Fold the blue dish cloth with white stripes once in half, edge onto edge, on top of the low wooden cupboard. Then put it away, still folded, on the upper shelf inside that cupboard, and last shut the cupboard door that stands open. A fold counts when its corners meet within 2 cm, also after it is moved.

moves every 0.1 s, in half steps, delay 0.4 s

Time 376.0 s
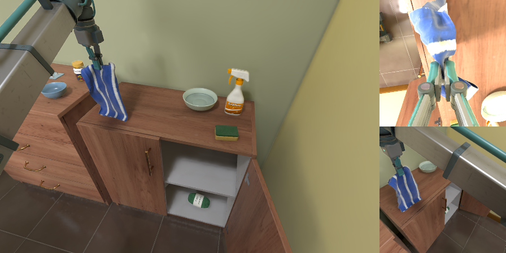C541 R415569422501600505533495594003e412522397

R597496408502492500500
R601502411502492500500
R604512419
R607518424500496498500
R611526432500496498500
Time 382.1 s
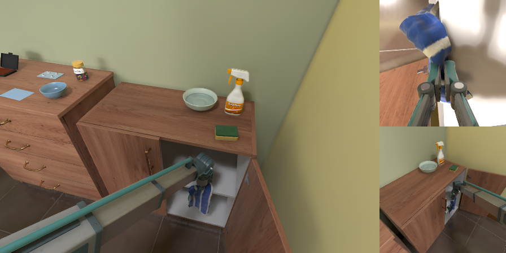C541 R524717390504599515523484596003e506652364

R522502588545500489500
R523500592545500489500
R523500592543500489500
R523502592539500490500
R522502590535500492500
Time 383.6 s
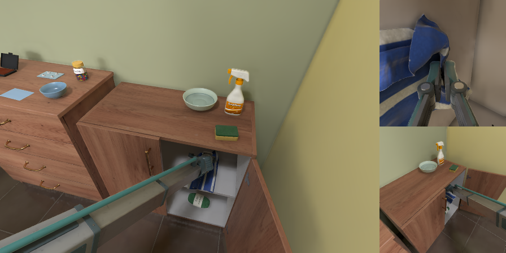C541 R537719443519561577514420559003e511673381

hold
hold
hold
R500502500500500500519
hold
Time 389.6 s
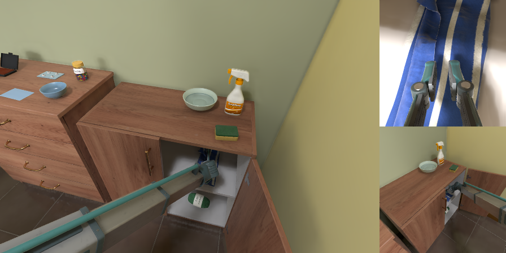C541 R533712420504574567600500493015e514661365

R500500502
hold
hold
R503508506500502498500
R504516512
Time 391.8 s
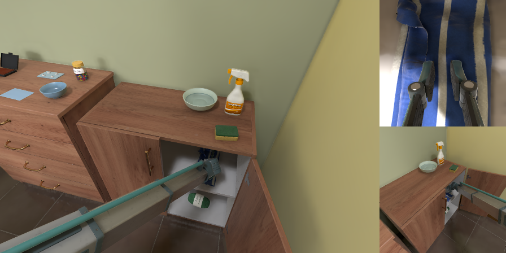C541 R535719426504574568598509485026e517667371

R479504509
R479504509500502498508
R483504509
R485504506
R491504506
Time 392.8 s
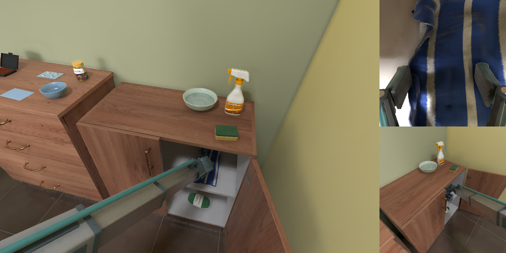C541 R528720429510574567598505481079e508668374

R498500498496504499497
R495496495491506495492
R494494485491506495504
R492496475491506495496
R492496465492504499500
R491496459492502499493
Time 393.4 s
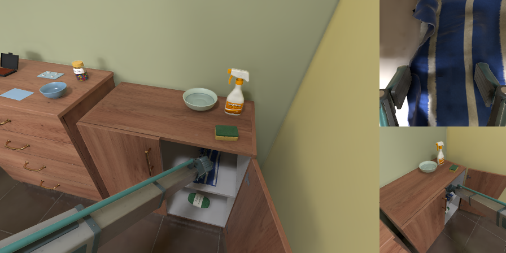C541 R528720429511575566598503480075e506667374

R490498453492500501500
R488500451494500501500
R488500449494500503500
R488500449494500501500
R488500447494500501500
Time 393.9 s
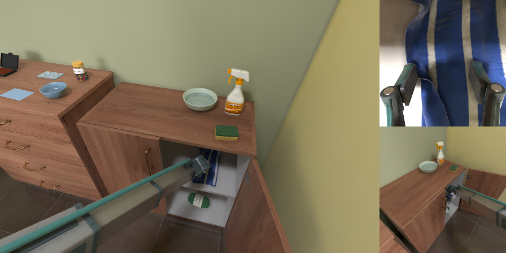C541 R526719422515578560597500477065e503664370

R486500450494500501497
R489500455494500503500
R490500465494500503500
R495500479
hold
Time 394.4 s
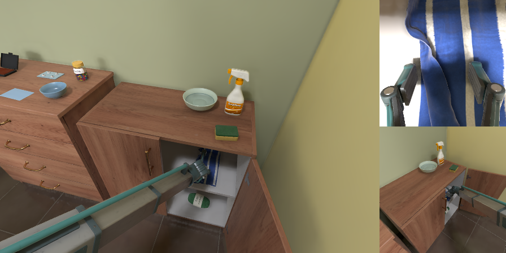C541 R523719411514581557597500477065e500662361

hold
hold
hold
hold
R501492496496500501497
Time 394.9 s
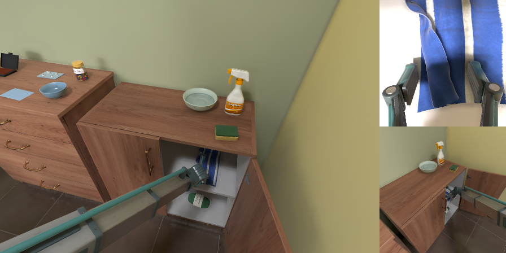C541 R522719405513583554597500477062e499661358

R505482491490500502484
R513474482483498505500
R521472478479498509472
R530480475480496511500
R534490474480496513477
R537500476482496513500
R531506479482496513490
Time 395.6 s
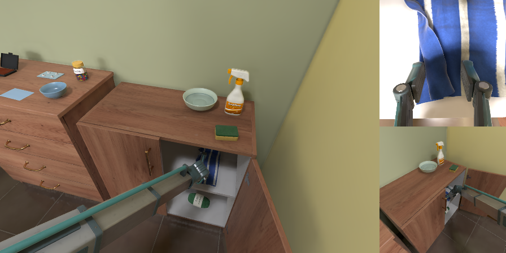C541 R523716403511587549597501477043e500658358

R520516487485498510500
R511524492
R505526495494500503500
R501524496496500501500
R500516498496500501500
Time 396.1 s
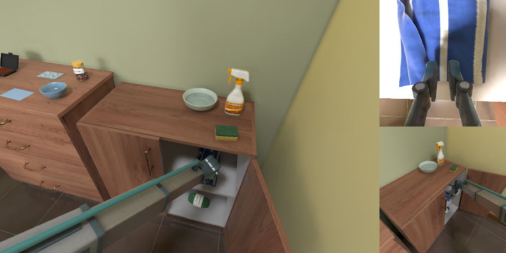C541 R530715398500594535598507480013e514653362

hold
hold
R500502500500500500503
R498502500500500500514
R494502501
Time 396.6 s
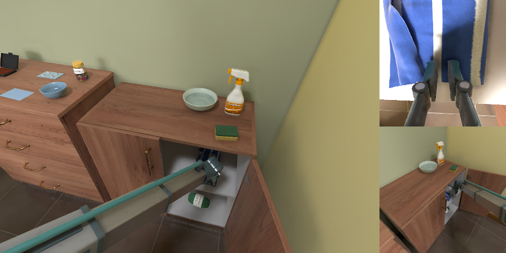C541 R531719398499595532598508479013e515656363

R490502504500500498526
R488502504499502496500
R485502504499502494522
R481504505
R477504508499500496526
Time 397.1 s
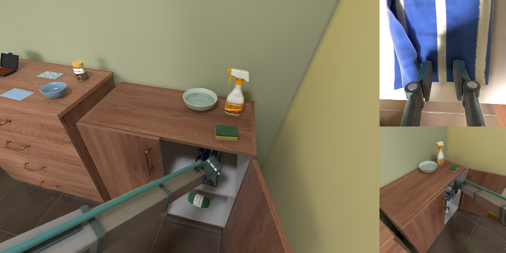C541 R530719398499595532598508479031e515656363

R477506508
R477506508500500498516
R481508507
R483508507500502500509
R485508506
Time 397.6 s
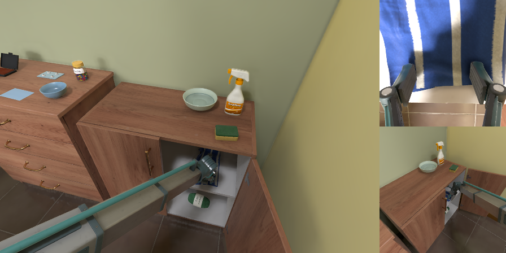C541 R526720399503595531598504478074e508656364

R487508506
hold
hold
hold
R498500500
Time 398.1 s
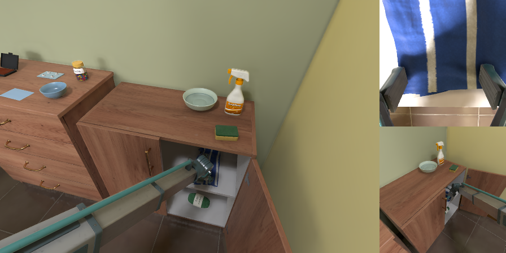C541 R522721400503595531597504478088e505658365

R500500500
R504500499500500500500
R510500498
R514500496
R515500496
R515500496
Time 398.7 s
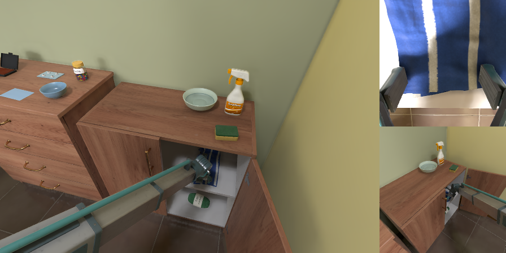C541 R522721400504595531597504478088e504658366

R514500496
R510500496
hold
hold
hold
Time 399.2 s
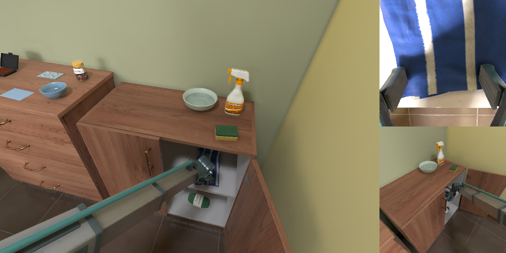C541 R525721400504595531597503478088e507658365

R500488502504500497500
R501474506510500496500
R502464524519500493500
R505466544531502489500
R507474572543502487500
R508484590550502486500
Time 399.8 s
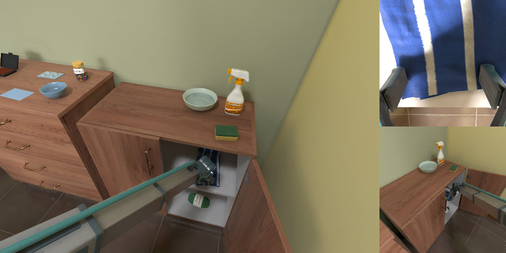C541 R526720400504595532597503478088e507657364

R508488602554500485500
R508490604554500485500
R508492602554500485500
R509492596552502486500
R508494578543502489500
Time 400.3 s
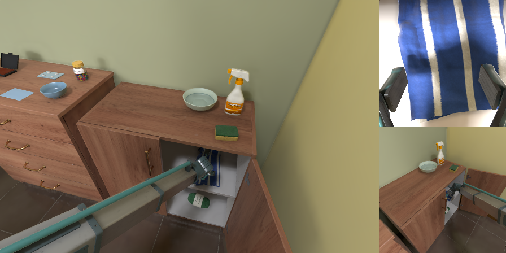C541 R527714413512582556597501477088e504659364

R507496554529502493500
R505498530517500495500
hold
hold
hold
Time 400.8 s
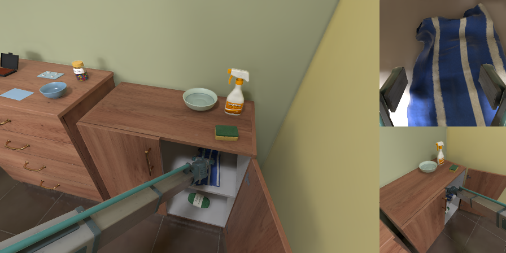C541 R528713433519555582597500477088e503671370

hold
hold
R498498502499498494496
R499494506498494488482
R500488514496486474500
R501482520494478462462
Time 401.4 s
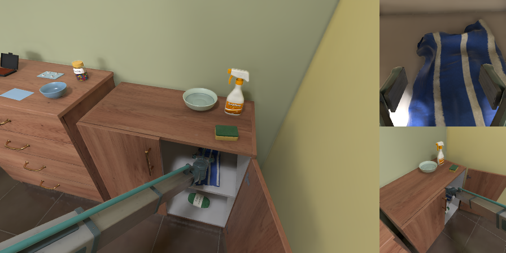C541 R529712435520550584597500477088e503673370

R500476528492470449500
R501472532488466437470
R500474536487462429500
R499482535488462425490
R497490533488460423500
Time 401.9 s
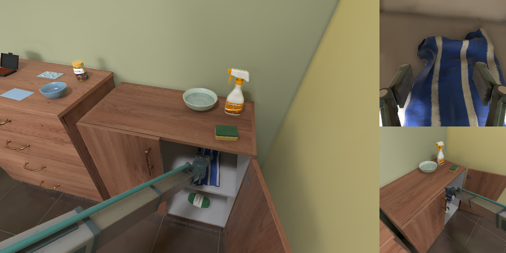C541 R529710438520549585598483486061e503671373

R497494533488462423490
R495496533488462423500
R497496531488464425493
R496498527489466433500
R497498521491472445500
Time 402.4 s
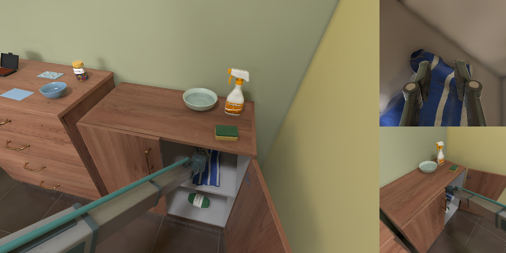C541 R529706445521545587574435516028e502670379

R498498514494480460500
R500498510496488474500
R499500506498492486500
hold
hold
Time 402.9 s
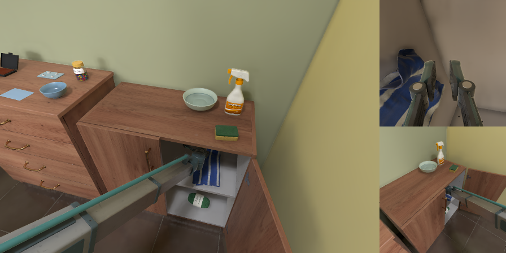C541 R528705451521541589528410535018e502671383

hold
R498500490502498498500
R497504480503494495500
R494508462505488491500
R492512451506482489500
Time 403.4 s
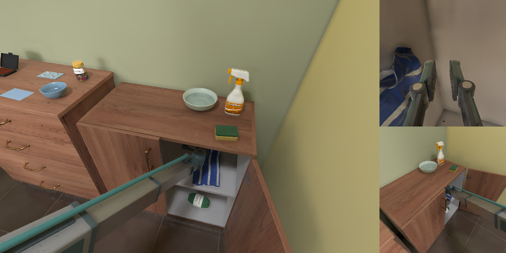C541 R528705452521540589518409537018e502672384

R491514445510480486500
R489518445513478490500
R488522447513480492500
R489524453514482496500
R490522463512484498500
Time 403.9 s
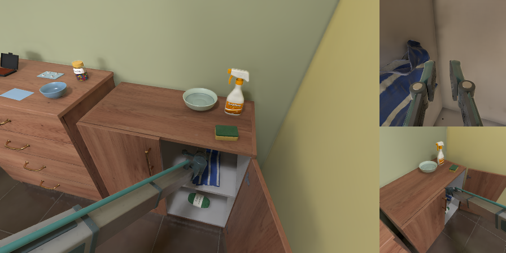C541 R527707446516537592510407535018e503674378

R492518473508488501500
R496510485
R497504492502498500500
hold
R500500500
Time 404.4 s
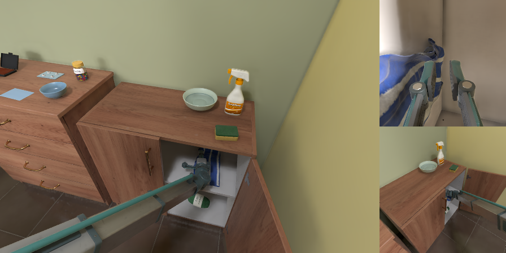C541 R524712435504527596501404527018e507684364

hold
R500498502
R504496512498502500500
R508488525494506501500
R513480543490510502500
R517474558488514500500
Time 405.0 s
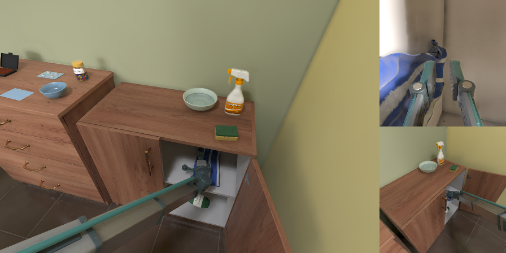C541 R524712434503526597501403526018e507685363

R519476568488514500500
R520482572486514500500
R520492574486510502500
R518502572488508502500
R515514558488506502500
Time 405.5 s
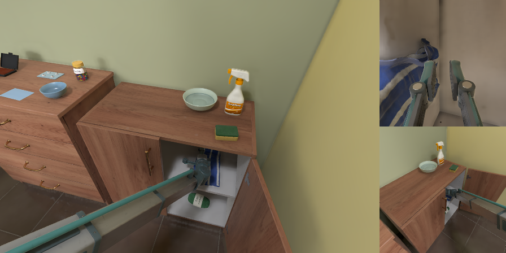C541 R526709442508531595503405531018e507680370

R509524541486504502500
R504532515486502502500
R500534498488502502500
R497526482490500502500
R494514473
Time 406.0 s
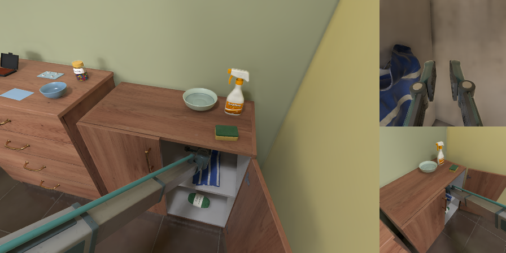C541 R530709458514542590507409541018e508675389

R493506467496500501500
R493504467
R493504469498500500500
R496504474
R497502482
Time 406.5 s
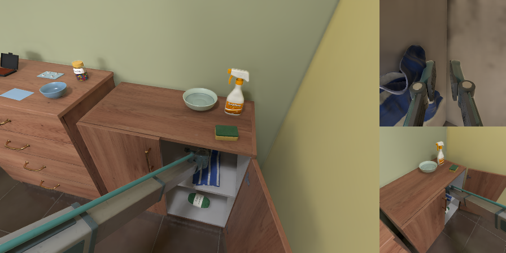C541 R529714455514547587508412547018e508676389

hold
hold
hold
R498492500
R498482498
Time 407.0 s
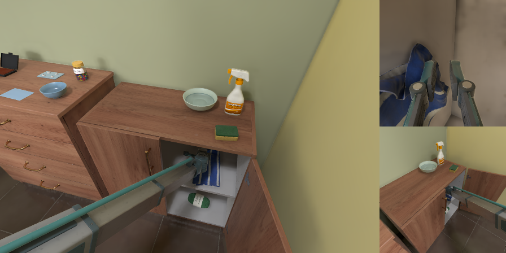C541 R528715449514548586508412548018e506676383

R497474492502500500500
R495472483506498499500
R493482467514494498500
R489490453522490499500
R489498443530488497500
R489498441532488497500
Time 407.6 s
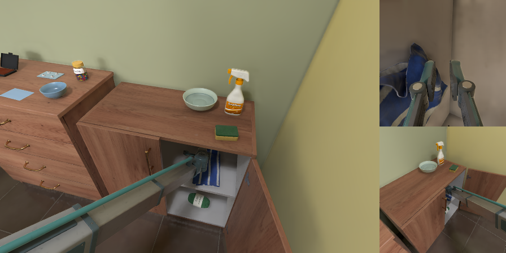C541 R528712448514548587508412547018e506673381

R490500449528490496500
R492498461520492497500
R494500477512496498500
hold
hold
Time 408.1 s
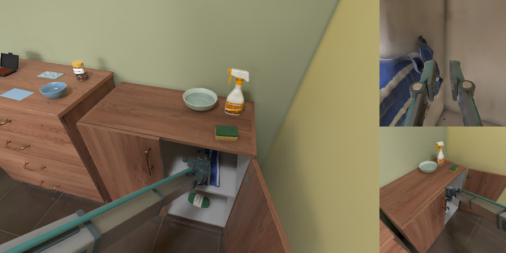C541 R526710439509533594504406533018e506679369

hold
R500500502499502506500
R501498504500508512503
R499492508498516527500
R498488512498524539508
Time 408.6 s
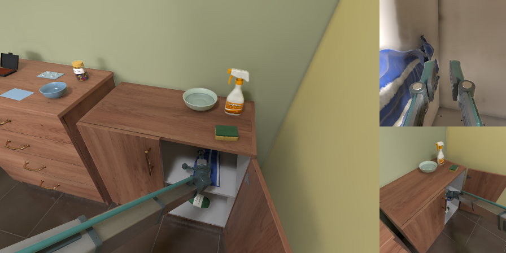C541 R525709434506524597502403524018e506683363

R499484516498532551500
R497484519497538559504
R499488520498540565500
R498492523499540567504
R498500527501536569500
